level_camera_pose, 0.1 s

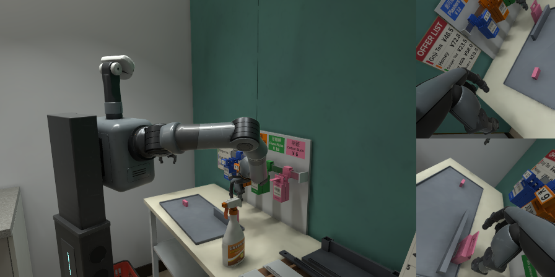R 125 531 1270, -1 100 1, -28 -1 96, 43, tips 16 6 124, 27 86 125, 6 44 74, -13 40 67. L -244 437 1628, -1 98 18, -100 0 -7, 37, tips 16 -9 124, 27 -82 125, 6 -44 75, -13 -40 67. Base. Camera 667, 0 18 98, 100 2 0
R531633567499600501472499596043t500500500i500500500m500500500r500500500 L439609657499598518400500493037t500500500i500500500m500500500r500500500 B500500500

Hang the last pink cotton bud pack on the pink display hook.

R531637567499600501472499596043r500500499 L439609657499598518400500493038i500501500
